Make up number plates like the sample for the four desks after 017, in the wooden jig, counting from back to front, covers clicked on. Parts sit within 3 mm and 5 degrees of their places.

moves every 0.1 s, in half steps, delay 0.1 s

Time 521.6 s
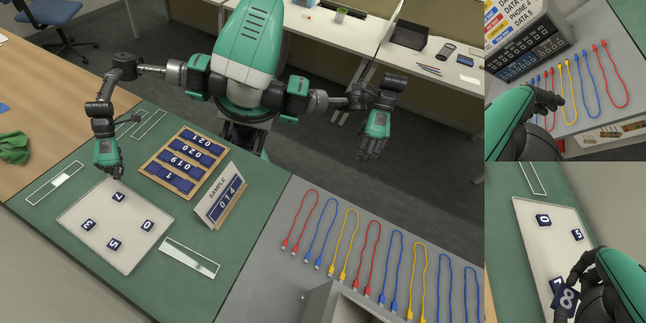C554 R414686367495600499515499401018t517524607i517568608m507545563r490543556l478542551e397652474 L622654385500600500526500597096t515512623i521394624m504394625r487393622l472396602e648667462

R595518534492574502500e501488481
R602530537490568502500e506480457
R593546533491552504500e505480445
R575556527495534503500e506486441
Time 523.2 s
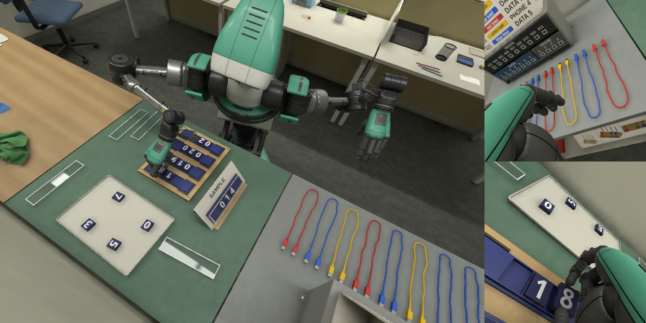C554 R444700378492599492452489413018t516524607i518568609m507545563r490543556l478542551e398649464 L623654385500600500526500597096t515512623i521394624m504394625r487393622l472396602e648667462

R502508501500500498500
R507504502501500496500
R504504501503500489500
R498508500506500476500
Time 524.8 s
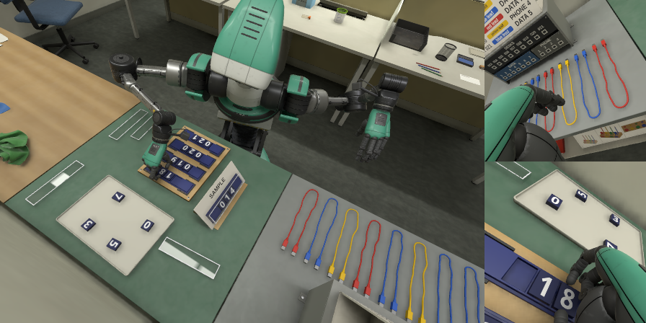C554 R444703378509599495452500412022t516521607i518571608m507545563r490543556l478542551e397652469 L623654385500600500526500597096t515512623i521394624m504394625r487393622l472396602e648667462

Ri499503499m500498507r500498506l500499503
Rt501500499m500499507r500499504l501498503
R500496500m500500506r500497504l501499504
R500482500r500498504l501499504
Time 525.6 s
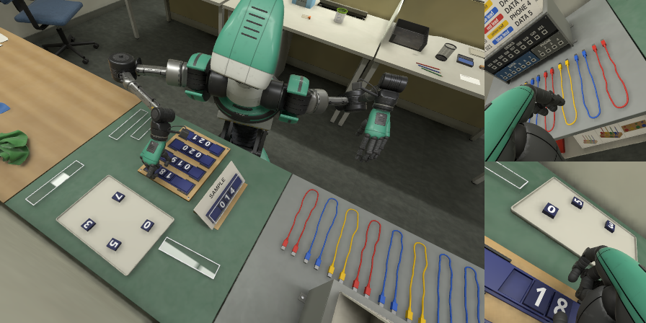C554 R444697375508600495452499412026t517519606i516575607m507544574r490539565l479539559e397650468 L623653386500600500526500597096t515512623i521394624m504394625r487393622l472396602e648666462

R494482394503496505500r500501501e525462411
R494492384502498508500e534468405
R493500382502498508500r500500501e538480406
R493508382502498508500e545488406
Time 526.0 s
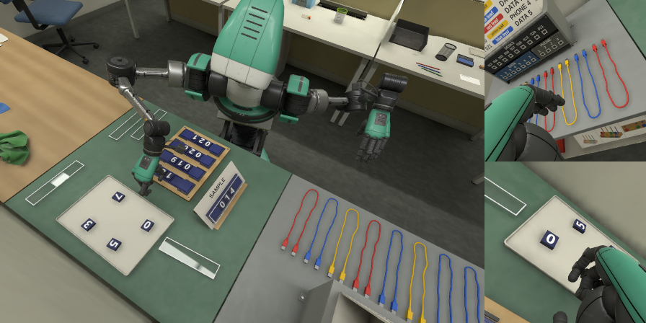C554 R443694354504600498454500411026t517519606i516575607m507544574r490540566l479539559e402643451 L623654385500600500526500597096t515512623i521394624m504394625r487393622l472396602e648667462

R492516385501498506500e548498412
R493524397501498506500e548508420
R495526413500498506500e545510433
R497526437499498504500e534514453
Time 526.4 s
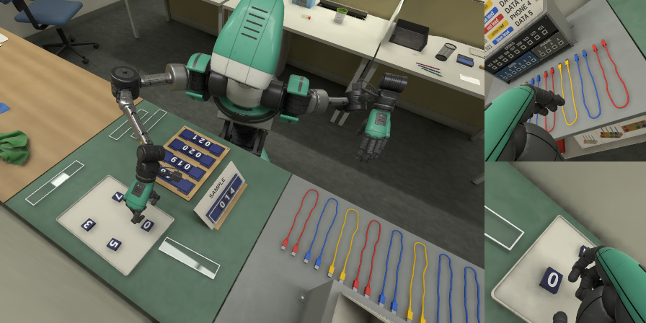C554 R441697332500600501456501410026t517519606i516575607m507544574r490540566l479539559e412642433 L623653385500600500526500597096t515512623i521394624m504394625r487393622l472396602e648666462

R496522458e523508469
R497512480e511506485
R499504494499500502500
hold
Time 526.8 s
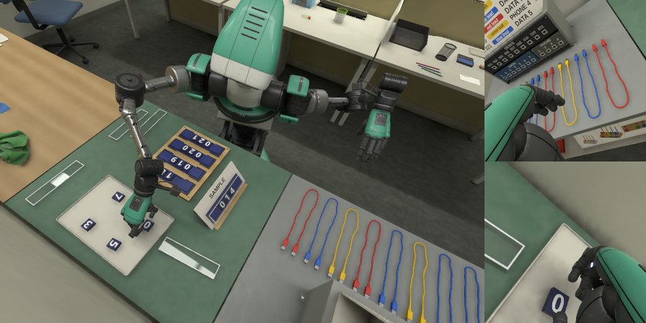C554 R441700325498600501456500410026t517519606i516575607m507544574r490540566l479539559e417644425 L623654385500600500526500597096t515512623i521394624m504394625r487393622l472396602e648667462

hold
hold
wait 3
R499500502
hold
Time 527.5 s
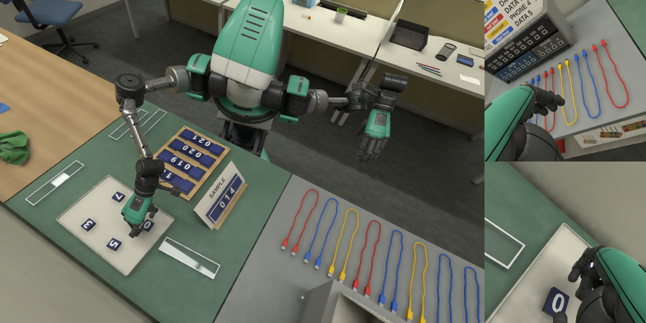C554 R441701325498600500457499410026t517519606i516575607m507544574r490540566l479539559e417644425 L623654385500600500526500597096t515512623i521394624m504394625r487393622l472396602e648667462

hold
hold
R502516500
R502530500500498498500
R500534500
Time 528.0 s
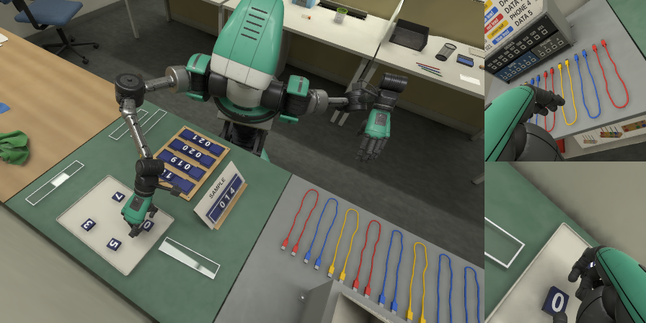C554 R440701325498600500456499410026t517519606i516575607m507544574r490540566l479539559e417644425 L623653385500600500526500597096t515512623i521394624m504394625r487393622l472396602e648667462

R498522500
hold
hold
hold
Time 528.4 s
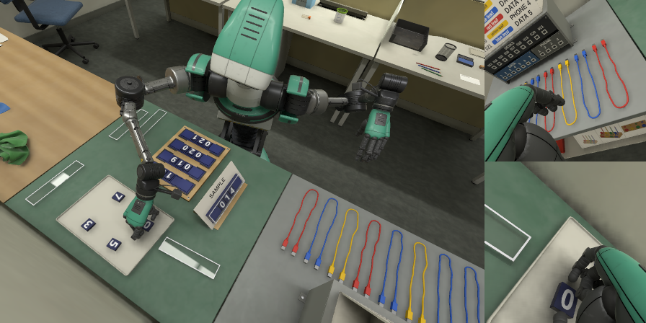C554 R440706325498600500457500410026t517519606i516575607m507544574r490540566l479539559e416647425 L623654385500600500526500597096t515512623i521394624m504394625r487393622l472396602e648667462

hold
R500500500t500504500i500495500
hold
Ri500495500
Rt500502500i500495500
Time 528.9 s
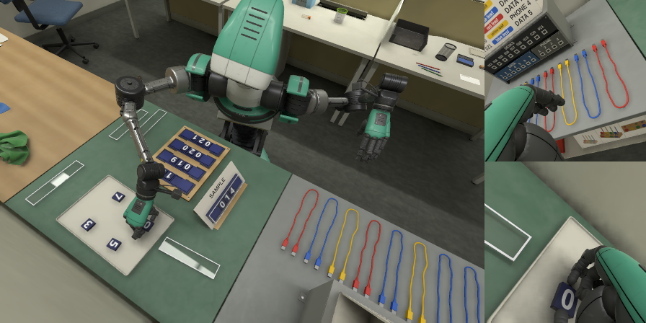C554 R440706325498600500457500410020t517522606i517571608m507544574r490540566l479539559e416647425 L623654385500600500526500597096t515512623i521394624m504394625r487393622l472396602e648667462

Ri500495500
Rt500503500i500498500
Rt500501500i500499499r500500499
Rt500503499i500497498m500500498r500500498l500501498
R500490500m500500497r500500497l501500497
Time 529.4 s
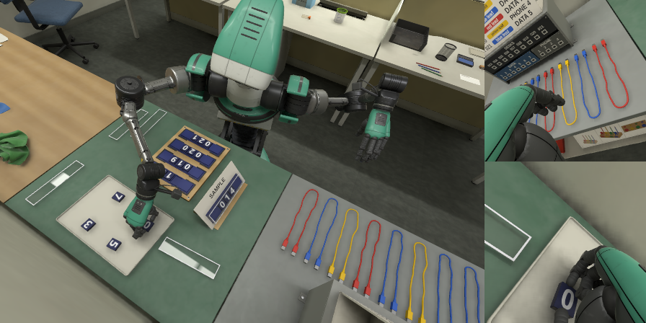C554 R441706325498600500457500410018t516523606i517568608m507544574r490540566l479539559e416647425 L623654385500600500526500597096t515512623i521394624m504394625r487393622l472396602e648667462

R500470500t501504499i501495499m500500497r500500497l501500497
R506452515498500500500i501494499m500500497r500500497l501500498
R516444541496502499500t500505498i501493498m500500497r500500497l500501498e480470534
R529452575491504496500t500506498i501492497m500500497r500500497l500501498
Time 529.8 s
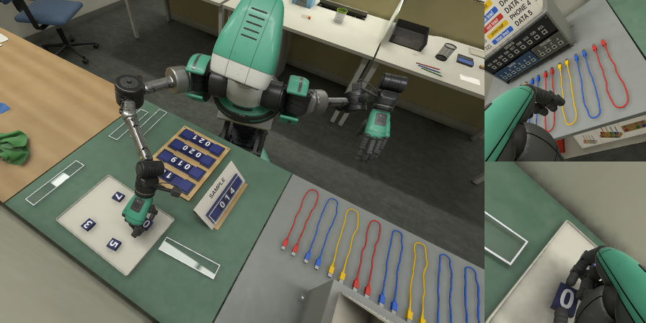C554 R441702326498600500457499410017t517524607i517568608m507544570r490540562l479539556e416645426 L623654385500600500526500597096t515512623i521394624m504394625r487393622l472396602e648667462

R540468603488506493500
R545486623487506491500t500508497i502491496m500500497r500501497l500501498
R548498628487506491500e456506579
R546510620488504493500e466506570
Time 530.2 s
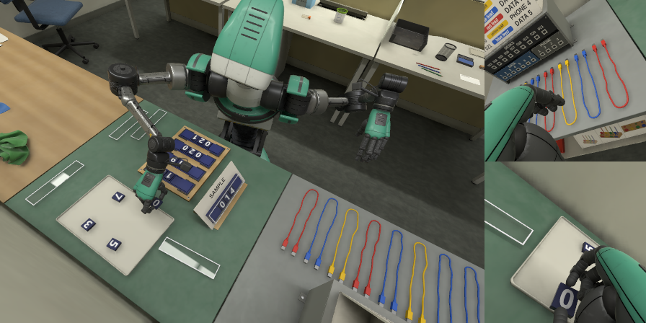C554 R448695344502600492454494411017t517524607i517568608m507544567r490540559l479540554e407642439 L623654385500600500526500597096t515512623i521394624m504394625r487393622l472396602e648667462

R544520609490504492500m500501498r500501498l500501498
R534524586492504494500
R523522560497504495500
R513516534499502496500m500500499r499501499
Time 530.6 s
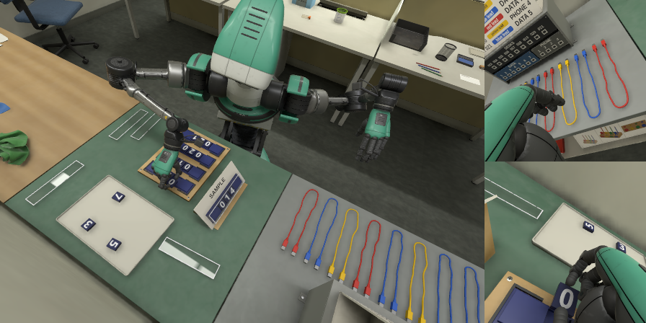C554 R457698365507598483451488414017t517524607i518568608m507545564r490541557l478542552e401645452 L623654385500600500526500597096t515512623i521394624m504394625r487393622l472396602e648667462

R506508515
hold
hold
hold
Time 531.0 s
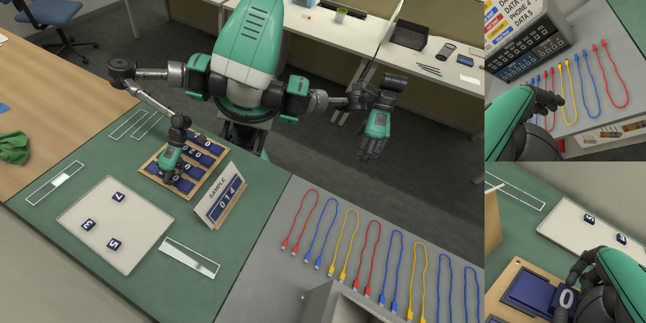C554 R459700369508598482450489414017t517524607i518568608m507545563r490542556l478542551e400647454 L623654385500600500526500597096t515512623i521394624m504394625r487393622l472396602e648667462

R498504500498496492500
R498510500496494484500
R498512500497496486500
R499510502
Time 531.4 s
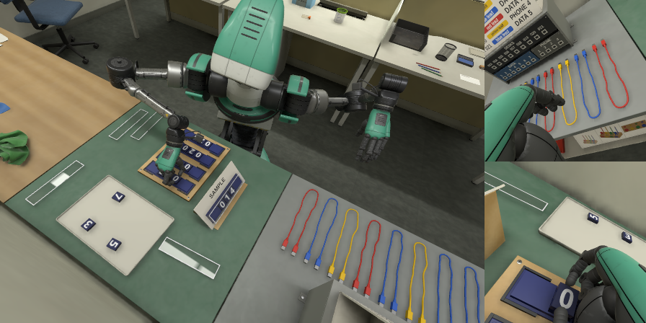C554 R459701369515597481452491413017t517524607i518568608m507545563r490542556l478542551e399648457 L623654385500600500526500597096t515512623i521394624m504394625r487393622l472396602e648667462

R499506504500500498500
R500504506502500500500
R499504502511500501500
R500506498517500502500
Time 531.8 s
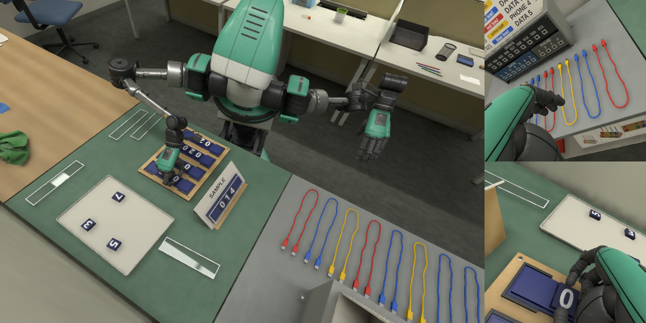C554 R459702370516597482452492413017t517524607i518568608m507545563r490542556l478542551e399649458 L623654385500600500526500597096t515512623i521394624m504394625r487393622l472396602e648667462

R501506498515500502500
hold
hold
R500500500t500506498i501493498r500501500
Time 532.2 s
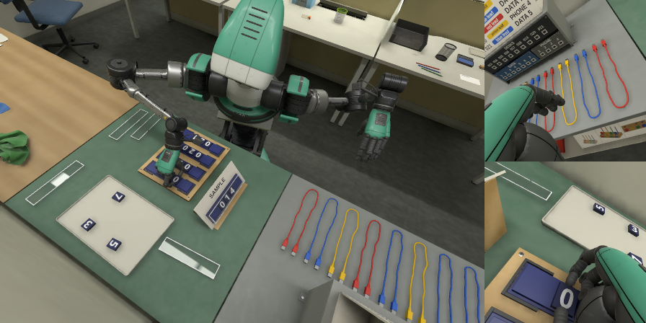C554 R458703370515598490452498412017t517524607i518568608m507545563r490542556l478542551e400648455 L623654385500600500526500597096t515512623i521394624m504394625r487393622l472396602e648667462

Rt500502499i500498499r500501500
Rt500499500i500501500r500499500
Rt500498500r500499500
Rt500497500i500502500
Rt500497500i500503500
Rt499497500i499505500m500500502r500500501l500499501
